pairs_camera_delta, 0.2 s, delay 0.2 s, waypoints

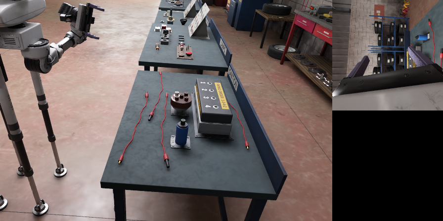R -297 -382 1095, 80 41 -45, -28 90 34, 110. Base. Camera 1502, 6 -85 -53

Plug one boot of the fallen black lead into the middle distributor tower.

position x=+0 y=+73 z=+64 rotation rx=+14.3 ry=-18.9 rz=+15.2 | base forward=+1 left=+0 turn_left=+0.0
